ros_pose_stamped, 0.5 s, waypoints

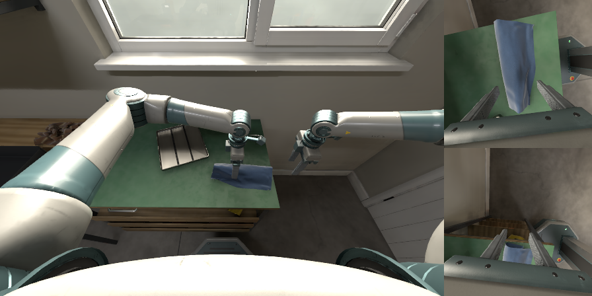R 483 -329 101, 0 0 -100, -100 6 0, 60. L 491 -59 94, 0 0 -100, -100 6 0, 105. Base. Head 0 52. Camera 131 -2 688, 61 0 -79, 0 -100 0
right_pose: {position: {x: 0.4829, y: -0.3291, z: 0.1014}, orientation: {x: 0.685, y: -0.728, z: 0.001, w: 0.000}}
right_gripper: {position: 0.0604}
left_pose: {position: {x: 0.4905, y: -0.0595, z: 0.0942}, orientation: {x: 0.687, y: -0.726, z: 0.000, w: 0.000}}
left_gripper: {position: 0.1050}
base: {forward: 0.0000, left: 0.0000, turn_left: 0.000}
head: {pan: 0.001, tilt: 0.908}

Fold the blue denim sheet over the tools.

right_pose: {position: {x: 0.4829, y: -0.3293, z: 0.1014}, orientation: {x: 0.685, y: -0.728, z: 0.000, w: 0.000}}
left_pose: {position: {x: 0.4889, y: -0.0924, z: 0.0902}, orientation: {x: 0.684, y: -0.729, z: 0.000, w: -0.003}}
left_gripper: {position: 0.1080}
base: {forward: 0.0000, left: 0.0001, turn_left: 0.000}
head: {pan: 0.004, tilt: 0.907}
